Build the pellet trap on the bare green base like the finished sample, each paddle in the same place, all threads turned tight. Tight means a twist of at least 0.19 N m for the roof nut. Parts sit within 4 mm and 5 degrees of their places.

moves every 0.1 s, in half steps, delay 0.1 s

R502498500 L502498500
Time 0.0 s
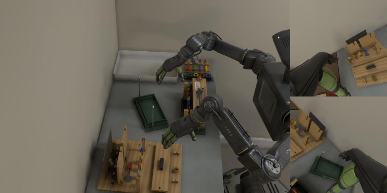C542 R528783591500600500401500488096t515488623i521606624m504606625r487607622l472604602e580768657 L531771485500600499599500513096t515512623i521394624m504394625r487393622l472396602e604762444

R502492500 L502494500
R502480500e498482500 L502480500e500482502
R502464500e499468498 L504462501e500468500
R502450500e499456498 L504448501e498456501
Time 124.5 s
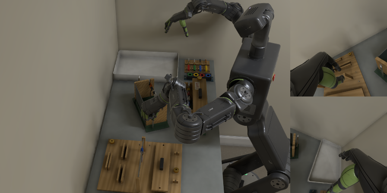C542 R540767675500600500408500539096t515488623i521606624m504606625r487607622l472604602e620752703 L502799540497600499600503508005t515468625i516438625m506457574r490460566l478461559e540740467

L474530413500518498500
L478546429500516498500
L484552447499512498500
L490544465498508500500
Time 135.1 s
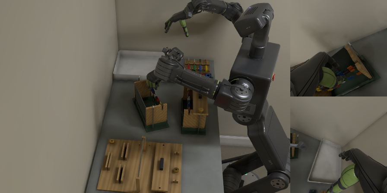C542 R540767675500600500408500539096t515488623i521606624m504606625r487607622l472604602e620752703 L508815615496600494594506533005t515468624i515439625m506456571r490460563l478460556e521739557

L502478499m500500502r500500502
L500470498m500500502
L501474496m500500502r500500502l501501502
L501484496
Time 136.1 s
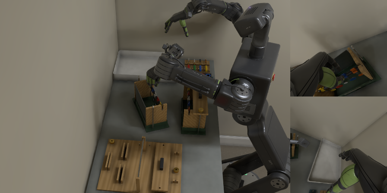C542 R540767675500600500408500539096t515488623i521606624m504606625r487607622l472604602e620752703 L508810615496600494594506533005t515468624i516438626m506456574r491460566l479461560e521736556

Lt500526502i502473502m498487533
Lt500538500i505465500m499458547
Lt500535497i508469496m499443538
Lm502457518
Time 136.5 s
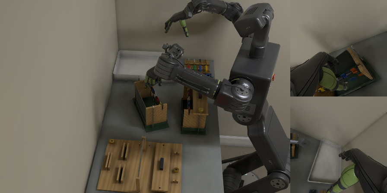C542 R540767675500600500408500539096t515488623i521606624m504606625r487607622l472604602e620752703 L508810615496600494594506533063t515498627i519406627m504433617r491460566l479461560e521736556

Lm502474502
Lm501489499
hold
Lm500497500
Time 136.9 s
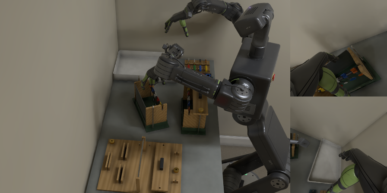C542 R540767675500600500408500539096t515488623i521606624m504606625r487607622l472604602e620752703 L508810615496600494594506533096t515512623i523396625m506396625r491460566l479461560e521736556

hold
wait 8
L504496491500506500500t500494502i500503501m500503500
L507494481500514500500t500483502i500512501m500512500
L509490469500526500500t500484501i500511500
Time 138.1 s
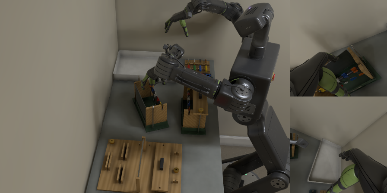C542 R540767676500600500408500539096t515488623i521606624m504606625r487607622l472604602e620752703 L508810614495600494595506530096t515510624i523398625m506395625r491460566l479461560e521736555

L512488458500538498500i500509499m500512500e485474441
L516484442500550498500t500493499i500508499m500512500e484468414
L519482430500562498500t500488500i500512500m500512500e486468390
L523480421500570498500t500486500i500512500m500512500e491474366
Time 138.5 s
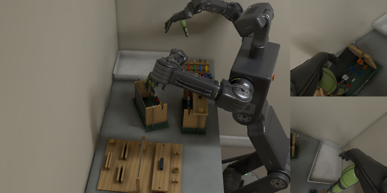C542 R540767675500600500408500539096t515488623i521606624m504606625r487607622l472604602e620752703 L511807604495600496600505499066t515493624i523412625m506412625r491460566l479461560e518730542

L524478417500574498500t500488500i500512500m500512500e503480351
L524482417500574498500t500491500i500512500m500512500
L524488417500574498500t500499500i500504500m500505500
L522496417499576498500t500497499i500502499m500502499r500500498l500500499
